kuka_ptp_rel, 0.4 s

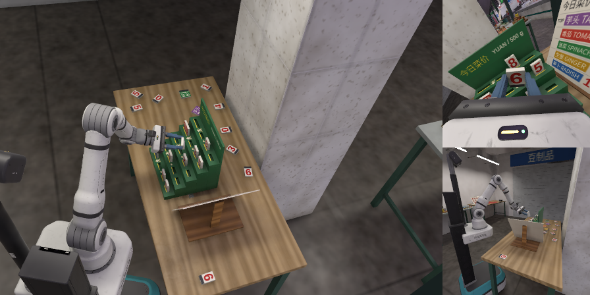R joints 3 31 121 -98 68 -6, 564 -227 247, 25 -93 -27, -91 -14 -39, 37. Torso joints 478. Base. Camera -536 -404 1572, 64 0 -77, 13 -99 11

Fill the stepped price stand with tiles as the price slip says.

PTP_REL {A1 0.92, A2 6.78, A3 -2.99, A4 -9.16, A5 -9.89, A6 -15.85}
GRIP(0.0)
